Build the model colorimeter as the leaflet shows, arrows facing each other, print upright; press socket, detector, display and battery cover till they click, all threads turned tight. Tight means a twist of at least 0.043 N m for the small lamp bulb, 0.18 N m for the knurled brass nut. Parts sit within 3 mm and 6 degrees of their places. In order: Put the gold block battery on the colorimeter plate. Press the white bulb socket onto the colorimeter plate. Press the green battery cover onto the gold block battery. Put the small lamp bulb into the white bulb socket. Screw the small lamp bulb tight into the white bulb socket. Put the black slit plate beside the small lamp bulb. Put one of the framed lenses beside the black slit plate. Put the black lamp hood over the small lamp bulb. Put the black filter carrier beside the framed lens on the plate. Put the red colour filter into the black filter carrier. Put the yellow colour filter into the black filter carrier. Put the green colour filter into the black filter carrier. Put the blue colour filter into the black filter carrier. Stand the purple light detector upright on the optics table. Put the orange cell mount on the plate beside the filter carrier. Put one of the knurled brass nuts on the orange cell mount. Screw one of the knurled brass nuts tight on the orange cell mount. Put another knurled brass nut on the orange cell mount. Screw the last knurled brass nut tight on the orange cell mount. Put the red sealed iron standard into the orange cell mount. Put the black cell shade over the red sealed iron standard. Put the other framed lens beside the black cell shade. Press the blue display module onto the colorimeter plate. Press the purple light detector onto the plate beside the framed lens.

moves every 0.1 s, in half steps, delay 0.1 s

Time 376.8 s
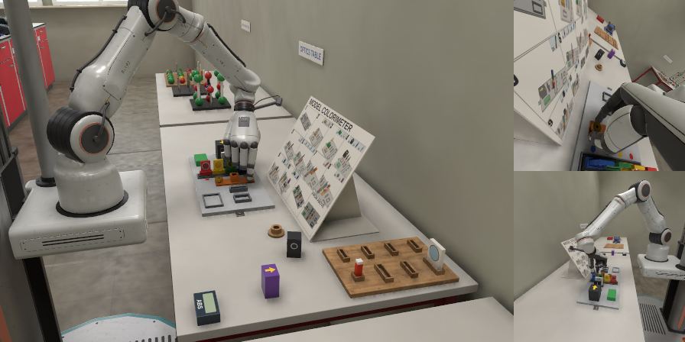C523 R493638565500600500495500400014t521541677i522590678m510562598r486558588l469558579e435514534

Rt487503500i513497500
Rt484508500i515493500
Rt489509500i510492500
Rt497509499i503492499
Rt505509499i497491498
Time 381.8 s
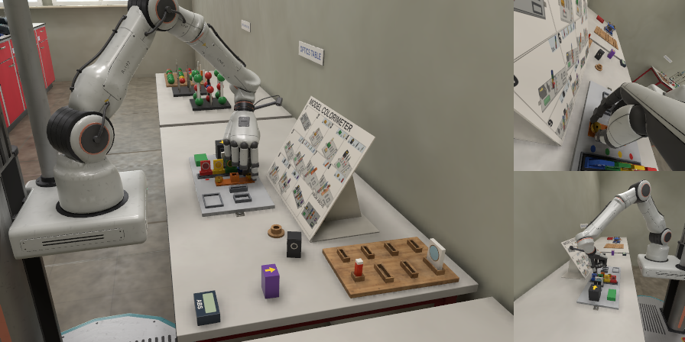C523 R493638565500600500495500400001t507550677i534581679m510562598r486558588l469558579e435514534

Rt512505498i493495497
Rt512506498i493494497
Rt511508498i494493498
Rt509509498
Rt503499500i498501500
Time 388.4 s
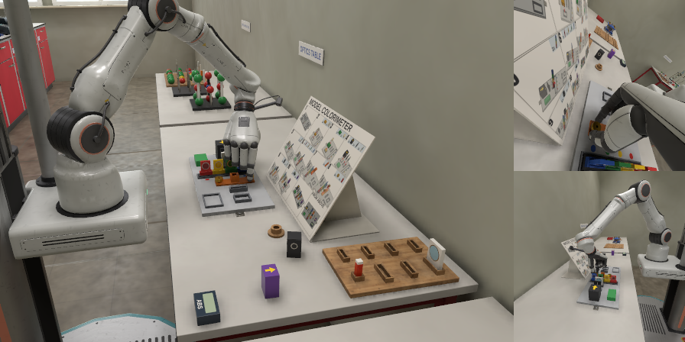C523 R493638565500600500495500400007t522546677i522587678m509562597r486557587l470557578e435514534

Rm500500496r500501496l500501497
Rm500500496r499501496l500501497
Rm500501496r499501497l500501497
hold
Rm500502498r500502498
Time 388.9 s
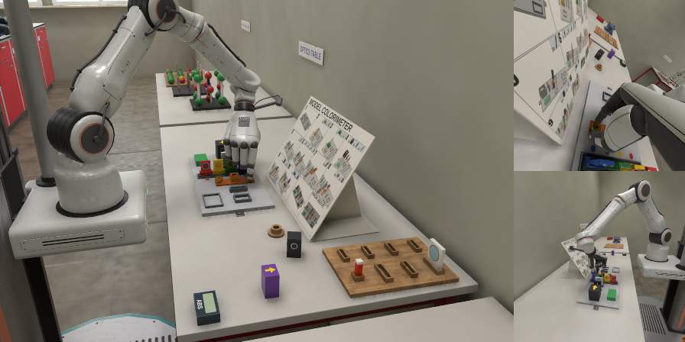C523 R493638565500600500495500400008t521546677i522587678m509562591r486558581l469559574e435514534

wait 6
Rt501504499i501496499m500500502r500500501l500500501
Rt500496500i500504500m500500503r500499503l500499502
Rt498495500i501505500m500499504r500499504l501499503
Rt493498500i507503500m500500504l501499503
Rt486503500i513498500m500500503r500500503
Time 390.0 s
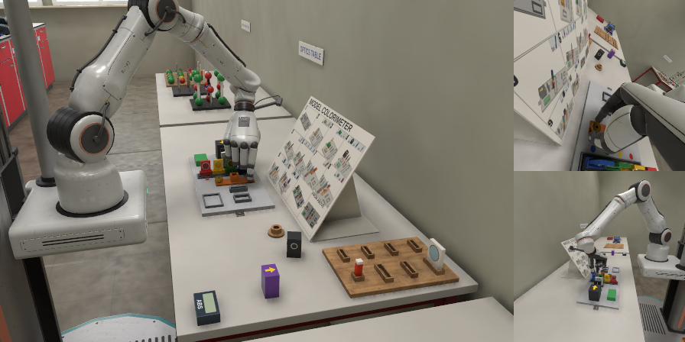C523 R493638565500600500495500400014t521542677i523590678m509564593r486559583l469558575e435514534

Rt484508500i515493500m500500502l500500502
Rt488509500i510491500m500500502r500500502
Rt497509499i503492499l501500502
Rt505509499i497491498m500500502r500499501
Rt508509499i495491498r500499501
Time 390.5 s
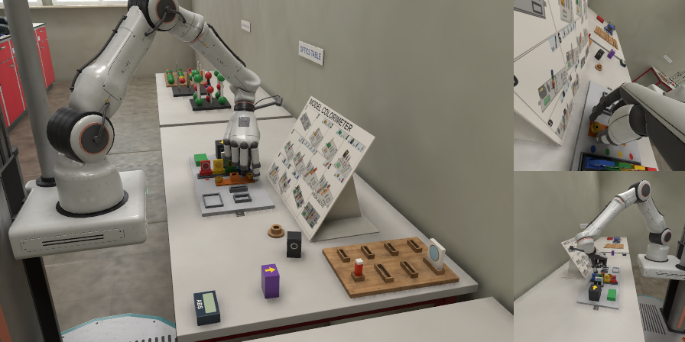C523 R493638565500600500495500400000t503552677i539581678m509564597r486559587l470558578e435514534

Rt509505500i496495499
Ri496496499r500500501
Rt509504499i495496498m500500501l500500501
Rt510505499i495496498
Rt511505499i494496498
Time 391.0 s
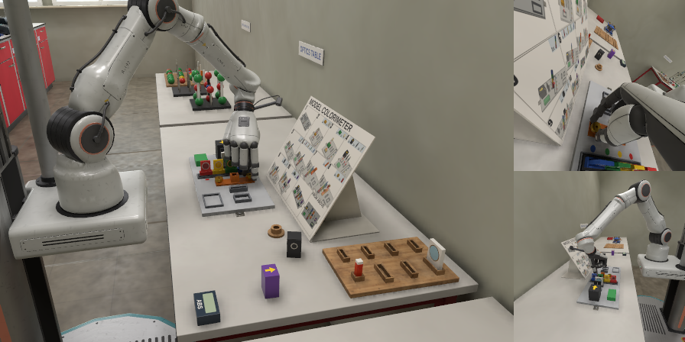C523 R493638565500600500495500400000t507551677i535581678m509563598r486558588l470558579e435514534

Rt512505498i494496497
Rt512506498i493495498
Rt511508498i494494498r500500501
Rt510509498i496493498
Rt504500500i497502500
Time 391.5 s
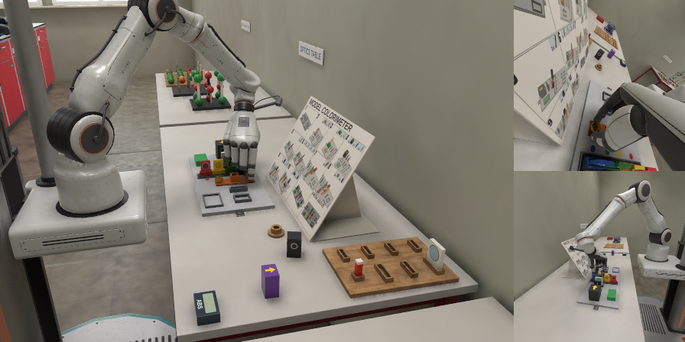C523 R493638565500600500495500400008t517546678i525586678m509564599r486558588l470558580e435514534

Rt503497500i499504500
Rt501496500i500505500
Rt496498500i504503500
Rt489501500i511499500
Rt484506500i515494500
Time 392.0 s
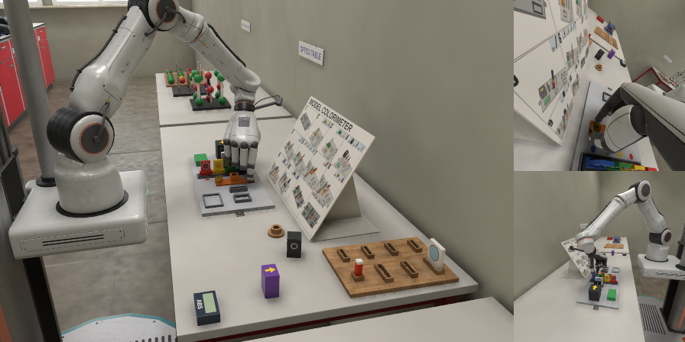C523 R493638565500600500495500400015t520542678i524591678m509564599r486558589l470558580e435514534

Rt486509499i513492499
Rt494509499i506492499
Rt502509499i499492499
Rt507509500i495491499
Rt508506500i495494499
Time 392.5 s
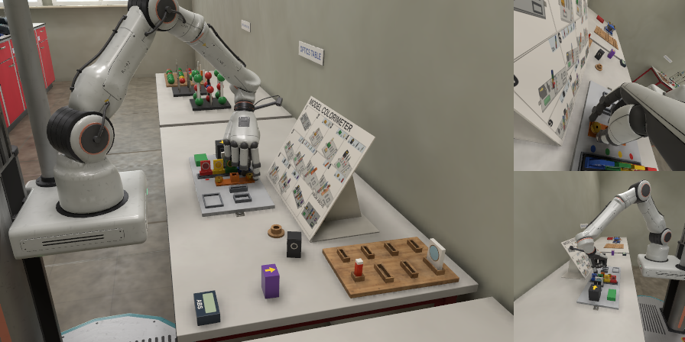C523 R493638565500600500495500400000t503552677i539580678m509564599r486558589l470558580e435514534

Rt508505500
Rt509505499i496496498
Rt509505499i495496498
Rt511504499i494497498
Rt512505498i493496497
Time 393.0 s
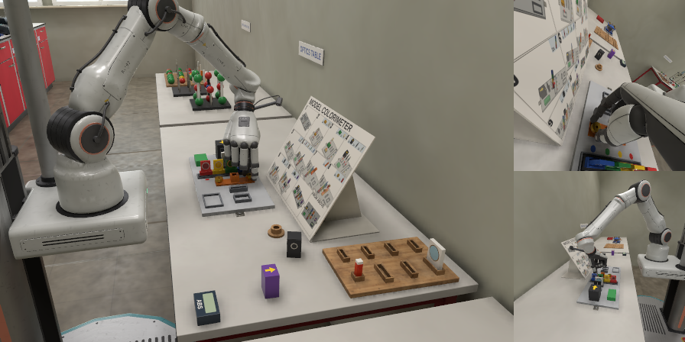C523 R493638565500600500495500400002t507549678i534582679m509564599r486558589l470558580e435514534

Rt513506498i494495497
Rt511508498i494494498
Rt509509498i495493498
Rt505500500i496501500
R500498498t503498500i499503500
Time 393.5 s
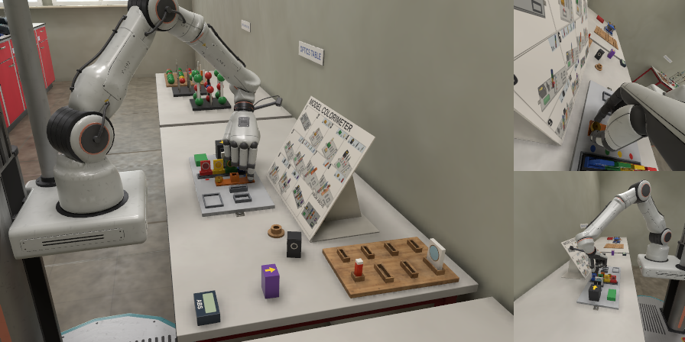C523 R493638565500600500495500400008t518546678i523586678m509564599r486558589l470558580e435514534

Rt502496499i500505500
Rt499497499i502504500
Rt492499500i508501500
Rt485504500i513496500
Rt484509500i515492500
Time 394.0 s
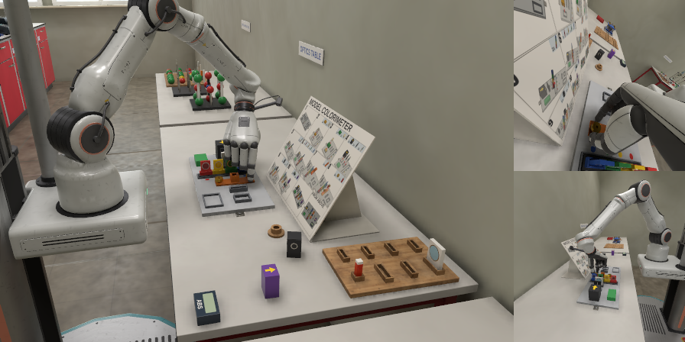C523 R493638565500600500495500400015t515541678i529591678m509564599r486558589l470558580e435514534

Rt490509500i509492500
Rt499509500i502492499
Rt506509499i496491498
Rt508509499i495491498
Rt508505500i496495499
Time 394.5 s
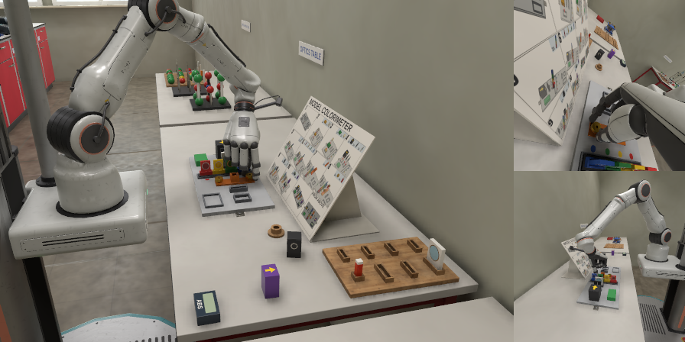C523 R493638565500600500495500400000t504553678i539579678m509564599r486558589l470558580e435514534

Ri496496498
Rt509504499i495497498
Rt510504499i494497498
Rt512504498i494496498
Rt512505498i493495498
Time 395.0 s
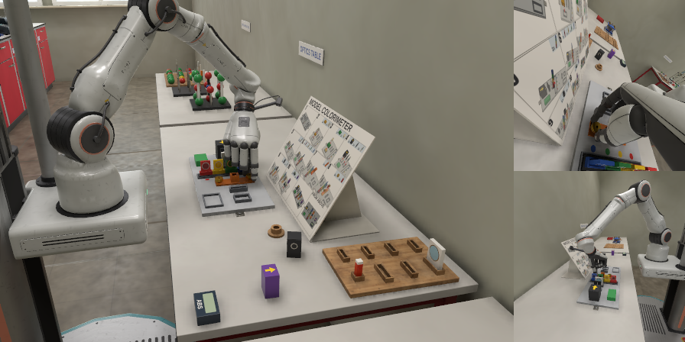C523 R493638565500600500495500400002t508550678i533583678m509564599r486558589l470558580e435514534

Rt513507498i494494498
Rt511509497i495493497
Rt509509497i497493497
Rt503499500i497502500
Rt501496500i499505500
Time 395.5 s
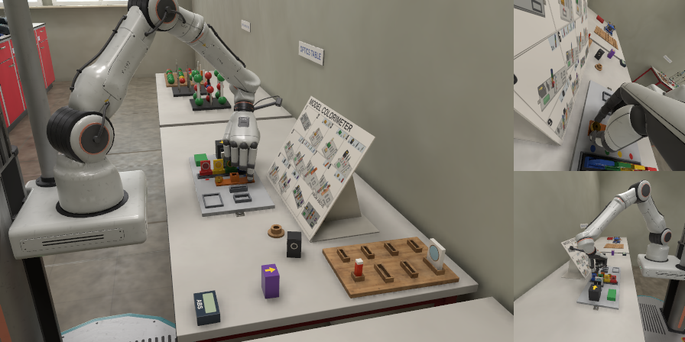C523 R493638565499600500495500400009t520545677i523586678m509564599r486558589l470558580e435514534

Ri501505500
Rt495498500i506503500
Rt488502500i512498500
Rt484507500i515493500
Rt487509500i512492500
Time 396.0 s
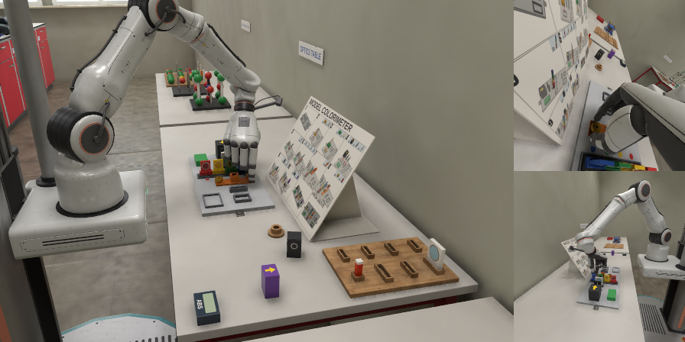C523 R493638565500600500495500400014t515542678i529591678m509564599r486558589l470558580e435514534

Rt495509499i504492499
Rt503509499i497492498
Rt507509499i494491498
Rt509506500i496494499
Rt508505500i497495499
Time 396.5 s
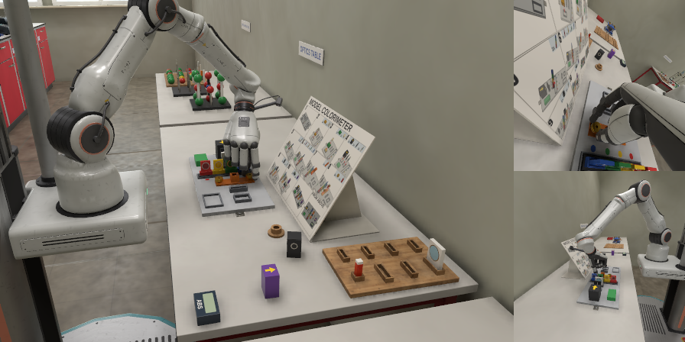C523 R493638565500600500495500400000t505553677i537579678m509564599r486558589l470558580e435514534

Rt508504499i496496498
Rt510504499i495497498
Rt511504499i494497498
Rt512505499i493496498
Rt513506498i493495498
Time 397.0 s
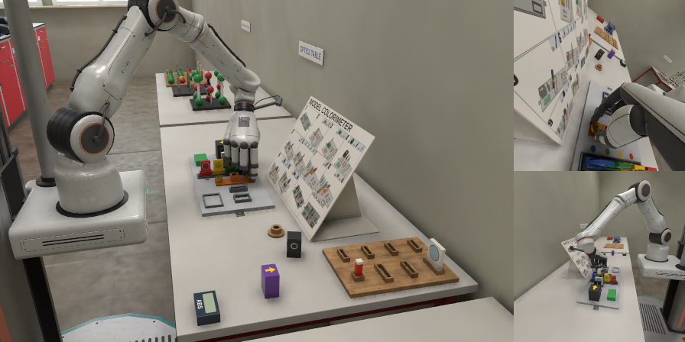C523 R493638565500600500495500400004t509548677i531584678m509564599r486558589l470558580e435514534

Rt513507498i494494498
Ri496493497
Rt504500500i497501500
Rt502497500i499504500
Rt502496500i500505500
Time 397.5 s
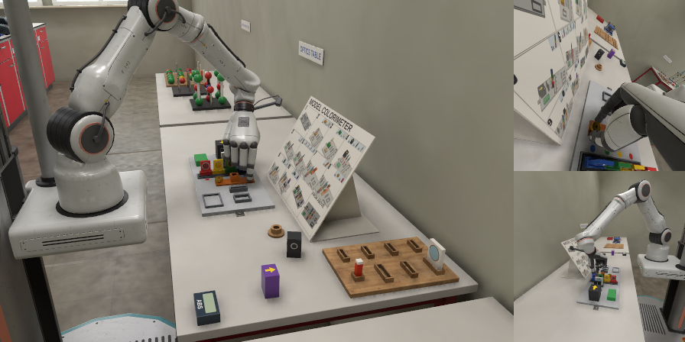C523 R493638565500600500495500400009t520545678i522587678m509564599r486558589l470558580e435514534

Rt498497499i503503499
Rt490501500i509500500
Rt484506500i514495500
Rt485509500i514492500
Rt492509499i507492499
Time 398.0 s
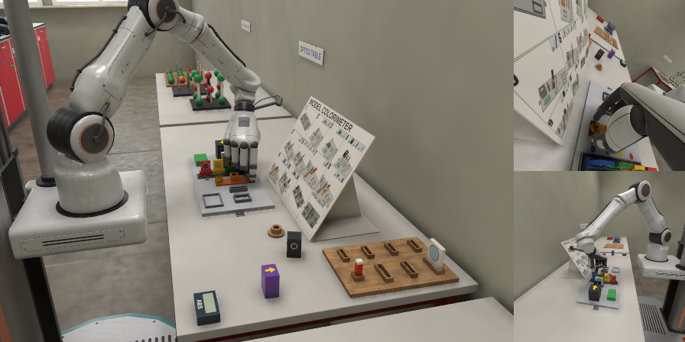C523 R493638565500600500495500400012t510543678i533589678m509564599r486558589l470558580e435514534

Rt500509499i500492499
Rt507509499i496491498
Rt508508499i495492498
Rt508505500i496495499
Rt508504500i496496499
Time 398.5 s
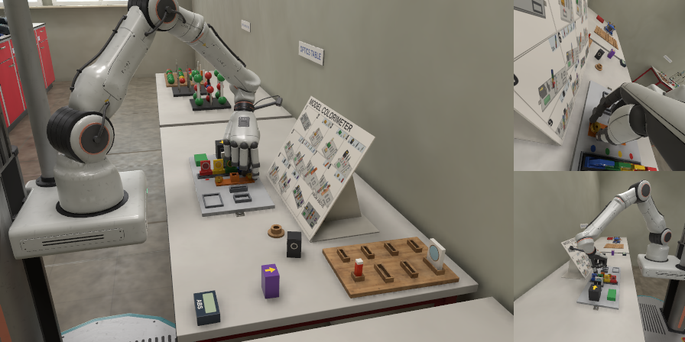C523 R493638565500600500495500400000t505553677i537579677m509564599r486558589l470558580e435514534

Rt510504499i496497498
Rt511504499i495497498
Rt512504499i494496498
Rt512505498i493496498
Rt512507498i493495498
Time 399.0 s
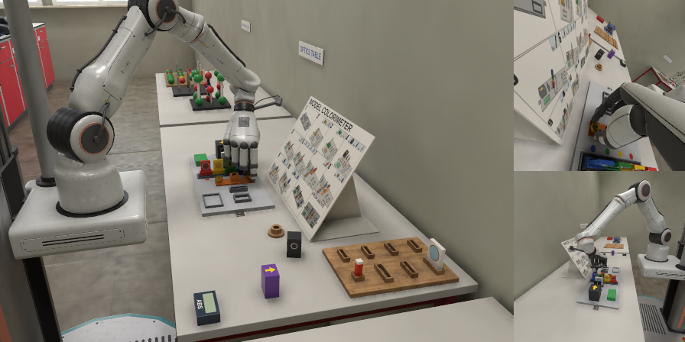C523 R493638565500600500495500400004t510548677i532584678m509564599r486558589l470558580e435514534

Rt511508498i494493498
Rt510509498
Rt504499500i498502500
Rt502496500i500505500
Rt499496499i501505499
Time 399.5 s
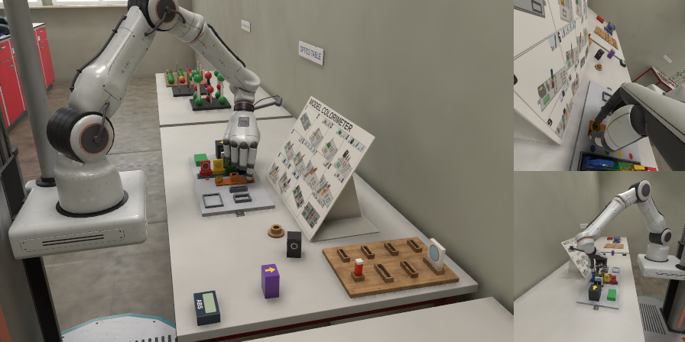C523 R493638565500600500495500400010t520544678i522587679m509564599r486558589l470558580e435514534

Rt493499500i507502500
Rt486503500i513497500
Rt484508500i515493500
Rt489509500i510492500
Rt497509499i503492499
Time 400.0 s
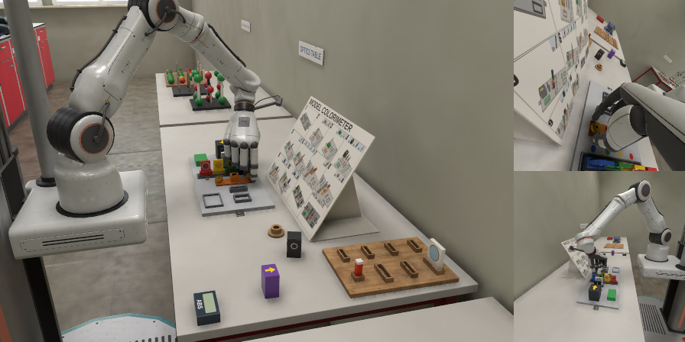C523 R493638565500600500495500400007t504546678i538586678m509564599r486558589l470558580e435514534

Rt505509499i497491498
Rt508509499i495491498
Rt508505500i496495499
Rt508504500i496496499
Rt509504499i496496498
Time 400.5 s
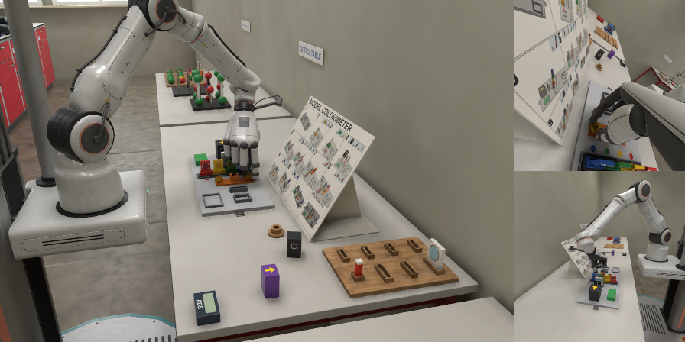C523 R493638565500600500495500400000t505553677i537579678m509564599r486558589l470558580e435514534

Rt510504499i495497498
Rt511504499i494497498
Rt512505498i493496498
Rt512506498i493495498
Rt512508498i494494498
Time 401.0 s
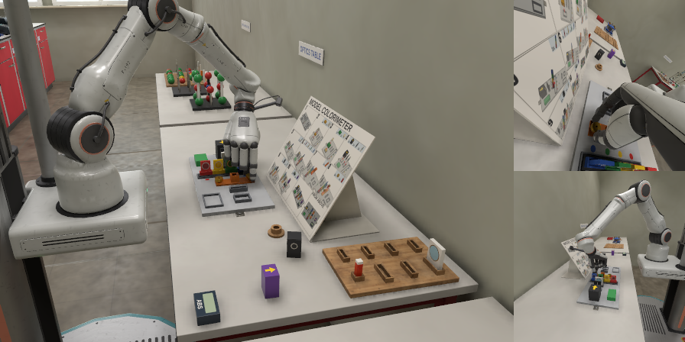C523 R493638565500600500495500400007t512546677i528585678m509564599r486558589l470558580e435514534

Rt510509498
Rt505500500i498501500
Rt502497500i499504500
Rt501496499i500505499
Rt496498499i504503499
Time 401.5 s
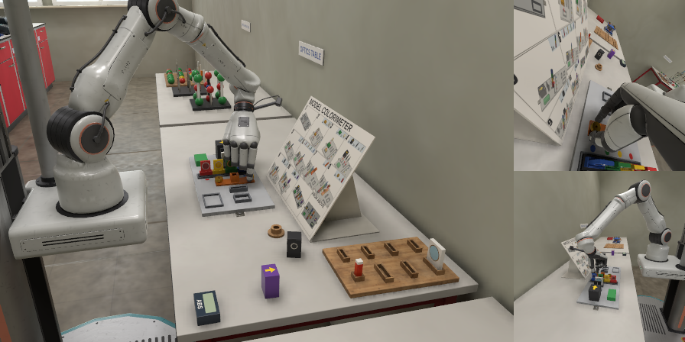C523 R493638565500600500495500400011t520543678i522589679m509564599r486558589l470558580e435514534

Rt489501500i511499500
Rt485506500i515494500
Rt486509500i513492500
Rt494509500i506492500
Rt502509499i499492499
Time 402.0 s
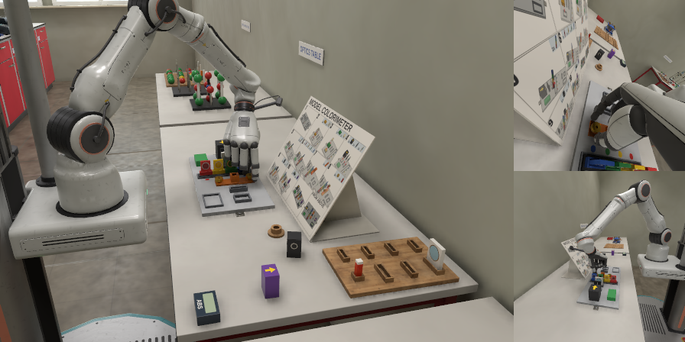C523 R493638565500600500495500400007t505547678i539586678m509564599r486558589l470558580e435514534

Rt507510499i495491498
Rt508506500i495494499
Rt508505500
Rt508504499i496496498
Rt509504499i495497498
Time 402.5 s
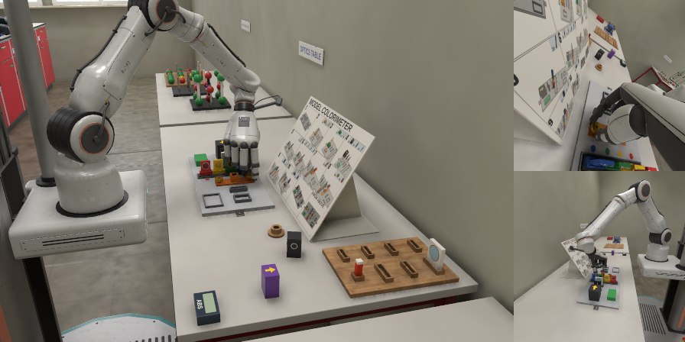C523 R493638565500600500495500400000t506552678i536580678m509564599r486558589l470558580e435514534

Rt511504499i494497498
Rt512505499i494496498
Rt512506498i493495498
Rt512507498i494494498
Rt511508497i495493497
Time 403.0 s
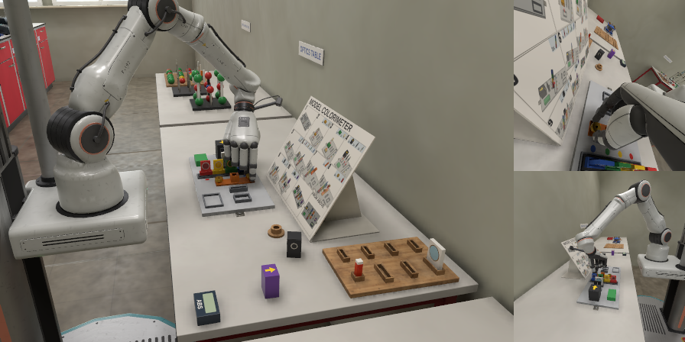C523 R493638565500600500495500400007t514546678i527585679m509564599r486558589l470558580e435514534

Rt506500500i496501500
Rt504498500i498504500
Rt502496500i499505500
Rt499497500i502504500
Rt491500500i508501500
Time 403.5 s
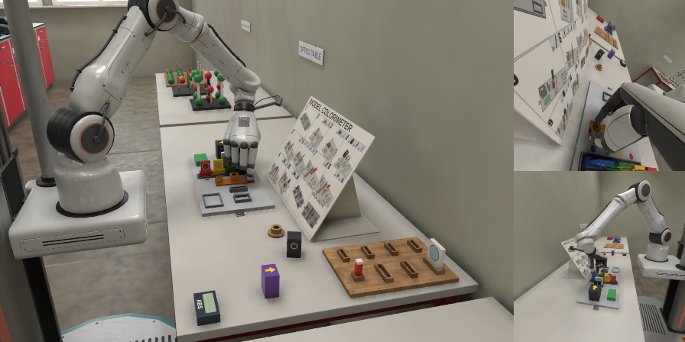C523 R493638565500600500495500400013t521543678i522589678m509564599r486558589l470558580e435514534

Rt485505500i514496500
Rt485508500i515492500
Rt491509499i509492499
Rt499509499i501492499
Rt505509499i496492498
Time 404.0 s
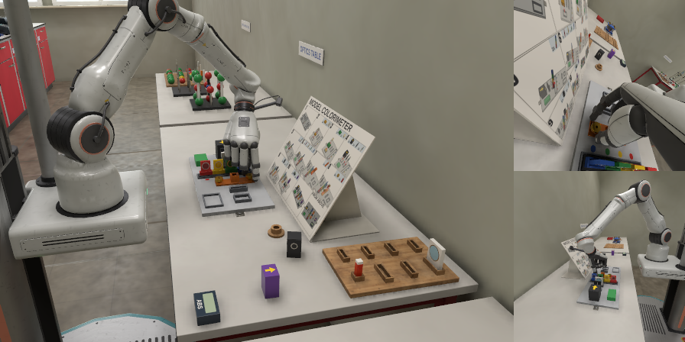C523 R493638565500600500495500400004t503549678i540584678m509564599r486558589l470558580e435514534

Rt508509499i495491498
Rt508506500i496495499
Rt508505500
Rt509504499i495496498
Rt510504499i494496498
Rt512504499i493497498
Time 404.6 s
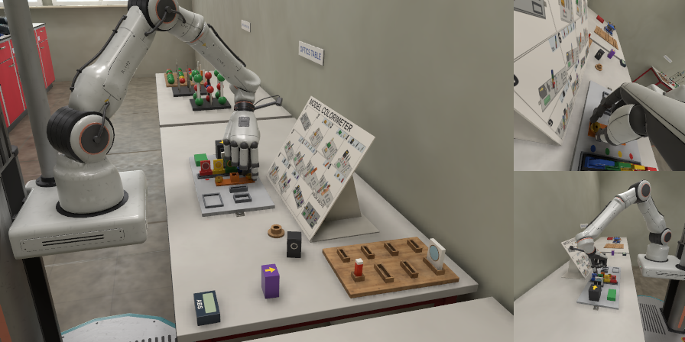C523 R493638565500600500495500400000t506552677i535581678m509564599r486558589l470558580e435514534

Rt513505499i493496498
Rt514506498i494495497
Rt514507498i495494497
hold
Rt507507498i498494498
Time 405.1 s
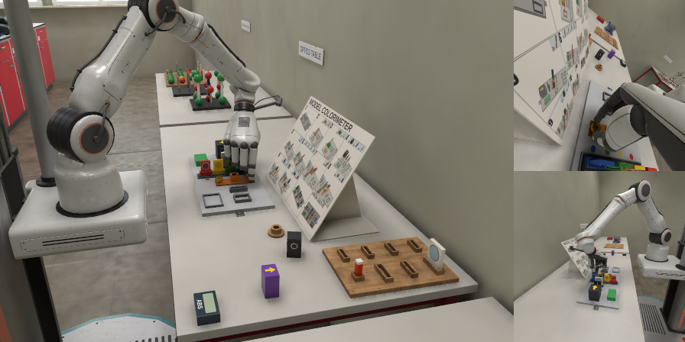C523 R493638565500600500496500400008t515546677i524586678m509564599r486558589l470558580e435514534

Rt506501499i499500499
Rt505496500i499505500
Rt504496500i499505500
hold
hold
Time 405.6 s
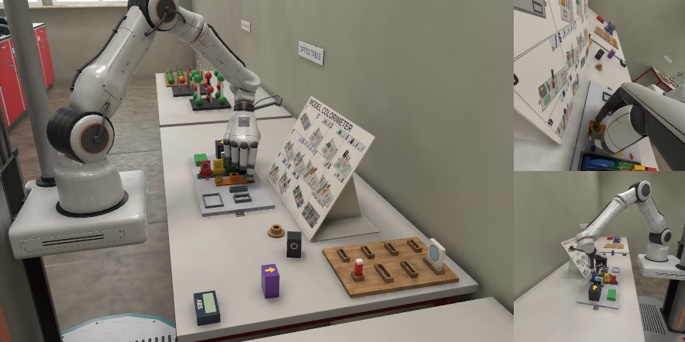C523 R493638565500600500495500400014t521542677i522590678m509564599r486558589l470558580e435514534

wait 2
Rm500499502r500500501
Rm499498506r500499504l500498504
hold
Rt500496500i499504500m500500503r499500503l501498504
Rm500500502r499500502
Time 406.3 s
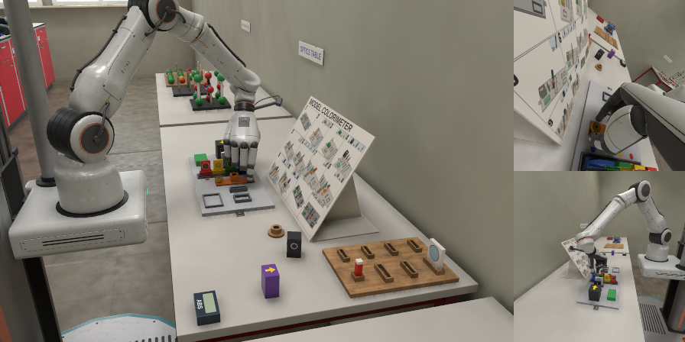C523 R493638565500600500495500400015t521541677i522593678m509561604r486557593l469556584e435514534

Rm500500501
hold
R498496498
R498492498
R500484498
R500474498
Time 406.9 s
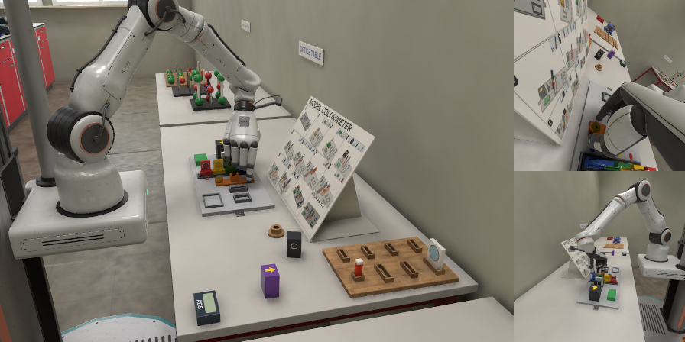C523 R493637565500600500495500400020t521537677i521595678m509562606r486557594l470555585e435513534

R500468498
R498470498
R498478498
R498488498
hold
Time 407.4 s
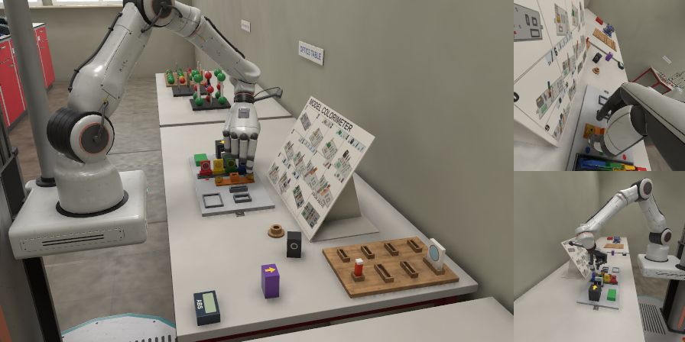C523 R493630565500600500495500400020t521537677i521595678m509562606r486557594l470555585e433511532

hold
R502472490
R508444478500498500500
R520430454500496500500
R530434430500496502500
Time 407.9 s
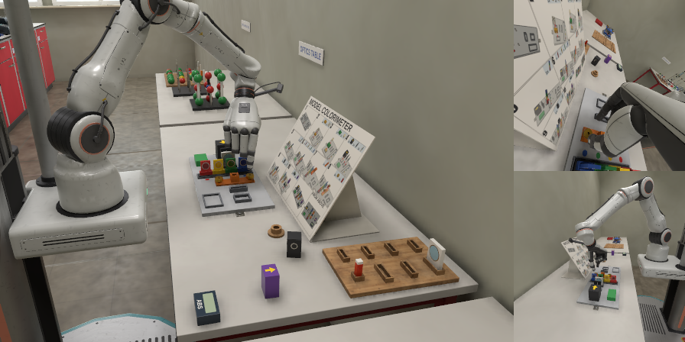C523 R494625563500600500496500400020t521537677i521595678m509562606r486557594l470555585e432508529

R539444414500496502500
R541454406498496500500
R541464402498496498500
R543470400498494498500
R545476398498494500500
